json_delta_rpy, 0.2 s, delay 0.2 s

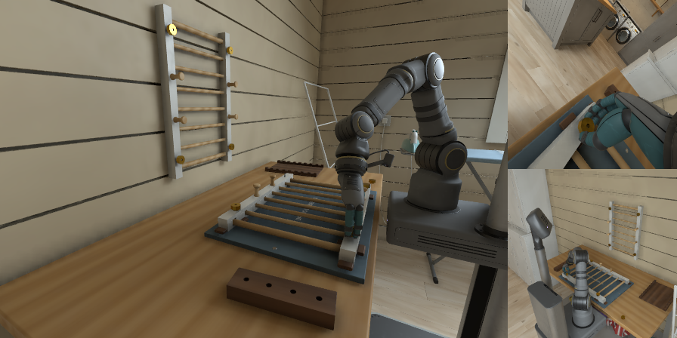R 251 412 61, 2 -14 -99, -13 98 -14, 18, tips 11 24 104, 21 56 105, 5 55 104. Base. Camera 207 930 309, 46 -85 -24, -88 -47 0

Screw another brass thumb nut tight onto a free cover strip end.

{"arm": {"position": {"x": 1.1, "y": -0.1, "z": 0.0}, "rotation": {"roll": 0.1, "pitch": 0.1, "yaw": -18.0}, "grip": 0.05}}
